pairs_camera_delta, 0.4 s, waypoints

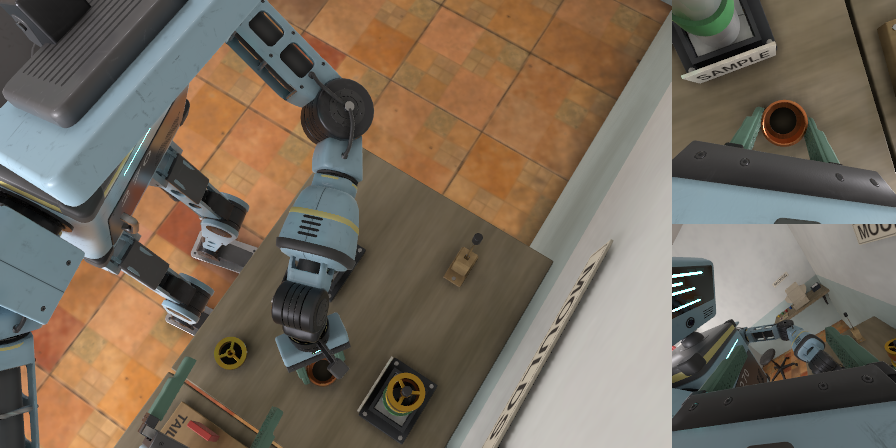R -122 195 808, 45 -82 34, 79 55 27, 110. L -24 254 1226, 15 62 77, -92 37 -12, 56. Camera 1268, -1 -32 -95

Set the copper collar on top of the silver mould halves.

R: position x=+0 y=+0 z=+0 rotation rx=-0.1 ry=-0.1 rz=+0.2 | L: position x=+0 y=-2 z=-5 rotation rx=+0.2 ry=-0.3 rz=-0.2 grip=-10
